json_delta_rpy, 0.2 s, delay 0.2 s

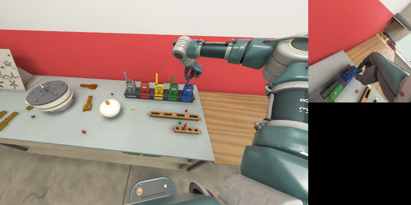R 604 -308 996, 8 1 -100, 11 -99 0, 4, tips 15 34 124, 16 61 125, 7 45 63, -10 43 56, -22 42 51. Base. Head -9 50. Camera 130 -16 1379, 63 -10 -77, -16 -99 0

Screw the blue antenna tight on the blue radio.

{"arm": {"position": {"x": 0.6, "y": 0.5, "z": -7.0}, "rotation": {"roll": 0.9, "pitch": -1.3, "yaw": 21.4}, "grip": 0.13, "ring": {"ring_x": 0.1, "ring_y": 0.5, "ring_z": 3.7}, "little": {"little_x": -0.2, "little_y": -0.2, "little_z": 1.8}}}
